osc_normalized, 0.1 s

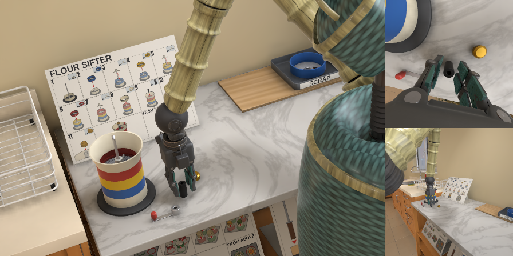R 635 -106 42, 0 -1 -100, -55 -83 0, 36. Camera -258 927 1208, 51 -63 -58, -82 -56 -11

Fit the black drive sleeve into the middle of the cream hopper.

[0.000, 0.000, 0.000, 0.000, 0.000, 0.000, 0.76]
